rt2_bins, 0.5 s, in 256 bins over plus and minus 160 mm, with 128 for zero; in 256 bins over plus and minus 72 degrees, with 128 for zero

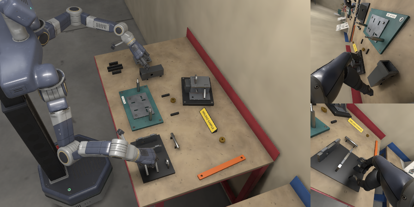R 356 -550 90, -1 0 -100, 99 -11 -1, 23, tips 15 28 124, 23 66 125, 6 65 125, -10 40 66, -21 39 59. L 615 47 134, 56 -6 -83, 11 99 0, 96, tips 16 12 123, 24 -106 124, 6 -107 125, -10 -40 66, -21 -39 60. Base. Camera 141 -1102 1197, 28 59 -76, 90 -43 0

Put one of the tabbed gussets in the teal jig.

0 124 128 94 127 128 129 228 129 137 126 128 123 127 128 124 127 128 128 126 128 128 126 128 128 128 128 128 128 0 128 128 128 128 128 128 128 128 128 128 128 128 128 128 128 128 128 128
